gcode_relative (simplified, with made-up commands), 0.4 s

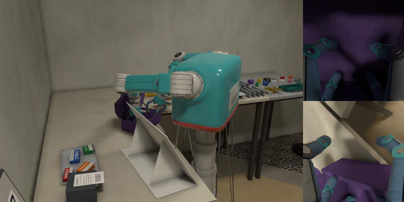R 408 -190 889, 52 -21 -83, -42 78 -47, 91, tips 0 -53 123, 52 0 123, 0 51 123, -53 0 123. L 444 -7 835, 1 -1 -100, -70 72 -1, 65, tips 0 39 123, 41 0 123, 0 -39 123, -40 0 123. Base. Camera -364 1275 1538, 45 -83 -34, -88 -47 -1

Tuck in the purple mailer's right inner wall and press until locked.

T1 G91 G1 X1.3 Y0.3 Z-6.0 A1.1 B5.4 C1.2 S74.5
T1 M100 (middle) 0.0 1.1 0.7
T2 G91 G1 X0.0 Y0.0 Z0.0 A0.0 B0.0 C0.0 S64.0
